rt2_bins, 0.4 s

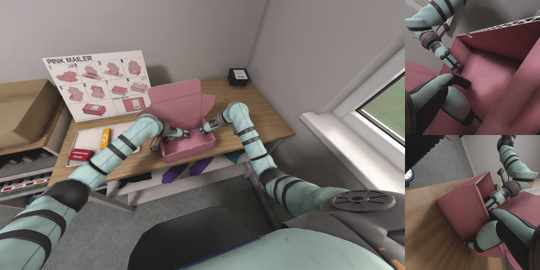R 522 -176 824, 37 5 -93, -3 100 4, 8, tips 10 29 104, 18 48 105, 4 50 106. L 523 -28 811, 25 0 -97, -3 100 -1, 81, tips 12 14 101, 17 -93 102, 3 -93 103. Base. Camera 130 -23 1368, 56 -19 -81, -28 -96 3

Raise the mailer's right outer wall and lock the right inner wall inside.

0 128 128 129 128 128 129 193 128 121 128 128 134 128 128 135 128 128 128 128 128 128 128 0 128 128 128 128 128 128 128 127 128 128 128 128
